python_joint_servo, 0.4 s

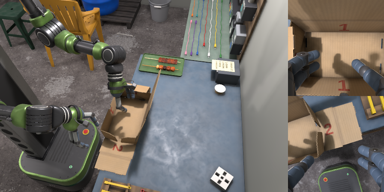R joints 5 -12 115 43 -80 91, 469 -175 916, 33 2 -94, -20 -98 -9, 79, tips 0 -48 146, 12 47 147, -12 47 147. L joints -17 11 87 34 -79 95, 567 22 887, 26 4 -96, -10 -99 -6, 57, tips 0 37 145, 12 -37 146, -12 -37 147. Torso joints 714. Base. Camera 797 -524 1684, -16 59 -79, 97 22 -4
right.servo_j([0.092, -0.210, 2.006, 0.757, -1.404, 1.595])
right.gripper.move(0.079)
right.move_thumb(0.000, -0.048, 0.146)
right.move_index(0.012, 0.047, 0.147)
right.move_middle(-0.012, 0.047, 0.147)
left.servo_j([-0.302, 0.199, 1.517, 0.587, -1.374, 1.652])
left.gripper.move(0.057)
left.move_thumb(0.000, 0.037, 0.145)
left.move_index(0.012, -0.037, 0.146)
left.move_middle(-0.012, -0.037, 0.147)
torso.move(0.714)
base.move(0.000, 0.000, 0.000)

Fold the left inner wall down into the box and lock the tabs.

right.servo_j([-0.221, 0.044, 1.702, 0.626, -1.309, 1.625])
right.gripper.move(0.084)
right.move_thumb(0.000, -0.051, 0.146)
right.move_index(0.012, 0.051, 0.147)
right.move_middle(-0.012, 0.050, 0.147)
left.servo_j([0.036, 0.089, 1.645, 0.993, -1.532, 1.356])
left.gripper.move(0.034)
left.move_thumb(0.000, 0.021, 0.143)
left.move_index(0.012, -0.024, 0.145)
left.move_middle(-0.012, -0.024, 0.145)
